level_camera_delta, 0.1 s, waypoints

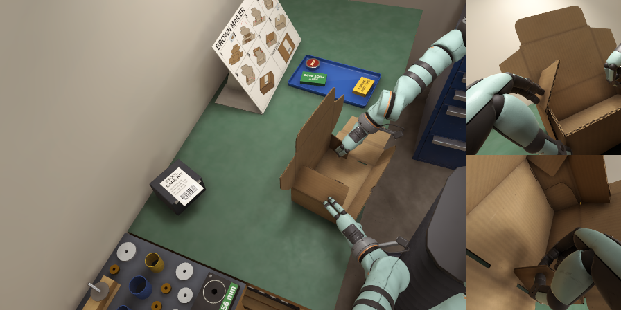R 207 963 674, -26 94 23, -78 -6 -62, 0, tips 12 27 91, 17 39 89, 6 41 54. L 161 917 450, -8 67 74, 63 61 -48, 75, tips 11 4 104, 19 -86 104, 3 -82 105. Base. Camera 996, -11 81 58, 99 13 0

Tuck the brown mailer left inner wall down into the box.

R500507503499500500500t505519489i503489491m500498502 L500500502500501500499t503499501i500503501m500499500 B500500500
